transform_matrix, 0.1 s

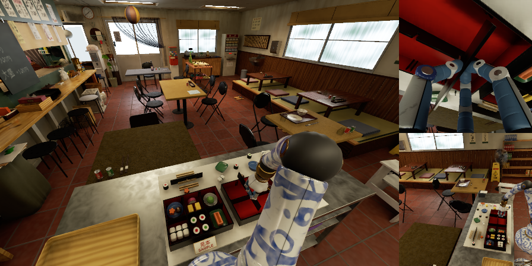R 385 -280 920, 14 1 -99, 1 100 1, 2, tips 0 -12 146, 6 3 146, -6 3 146. Base. Camera 24 122 1599, 79 -27 -55, -32 -95 0
matrix: -0.990 0.014 0.143 0.385 0.016 1.000 0.012 -0.280 -0.143 0.015 -0.990 0.920; gripper: 0.002; thumb: 0.000 -0.012 0.146; index: 0.006 0.003 0.146; middle: -0.006 0.003 0.146
base: 0.000 0.000 0.000

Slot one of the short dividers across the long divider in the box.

matrix: -0.990 0.014 0.141 0.385 0.015 1.000 0.004 -0.278 -0.141 0.006 -0.990 0.918; gripper: 0.000; thumb: 0.000 -0.001 0.140; index: -0.004 -0.005 0.139; middle: 0.004 -0.007 0.138
